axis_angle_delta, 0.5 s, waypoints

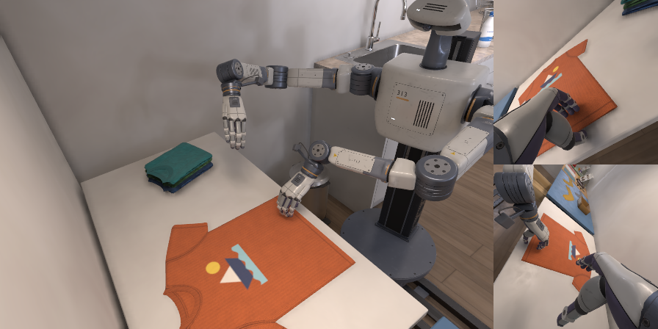R 590 -392 1014, 17 -4 -98, 53 85 6, 96, tips 15 -12 123, 21 106 124, 4 106 125, -13 107 122, -28 104 102. L 565 -184 797, 8 -2 -100, -97 21 -9, 40, tips 15 -19 124, 21 -74 126, 4 -74 125, -12 -75 122, -28 -77 109. Base. Camera 1179 300 1567, -54 -60 -59, -70 71 -8

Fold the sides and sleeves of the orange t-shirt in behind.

right position: 0.1 0.0 -0.1; thumb: 0.0 0.0 0.0; index: 0.0 0.0 0.0; ring: 0.0 0.0 0.0; little: 0.0 0.0 0.0
left position: 0.0 0.0 -0.4; rotation: 0.32 -0.90 0.31 0.2; gripper: 0.4; thumb: 0.2 -2.3 -0.5; index: 0.0 1.5 -0.3; middle: 0.0 0.9 -0.1; ring: 0.0 1.1 0.0; little: 0.0 1.0 0.0
